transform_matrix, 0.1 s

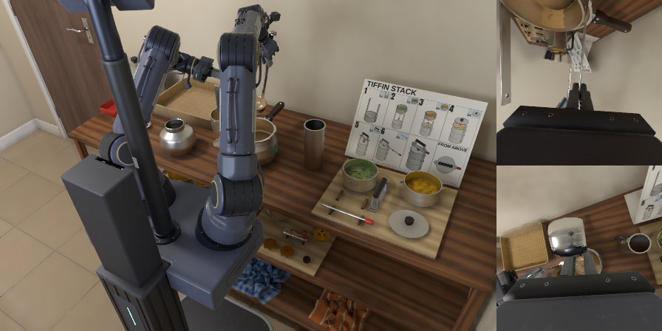R 606 11 395, 50 8 -86, -17 -97 -19, 15. L 590 174 311, 32 -89 -31, 94 34 0, 3. Base. Camera -536 -653 1012, 64 44 -63, 52 -85 -7
right matrix: 0.847 -0.170 0.504 0.606 -0.240 -0.968 0.077 0.011 0.475 -0.186 -0.860 0.395; gripper: 0.015
left matrix: -0.106 0.940 0.323 0.590 0.290 0.340 -0.895 0.174 -0.951 -0.001 -0.309 0.311; gripper: 0.003
base: 0.000 0.000 0.000

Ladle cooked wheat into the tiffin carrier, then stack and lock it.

right matrix: 0.847 -0.170 0.504 0.606 -0.241 -0.968 0.078 0.011 0.474 -0.187 -0.860 0.396; gripper: 0.000
left matrix: -0.112 0.940 0.321 0.589 0.286 0.340 -0.896 0.174 -0.952 -0.008 -0.307 0.312; gripper: 0.001
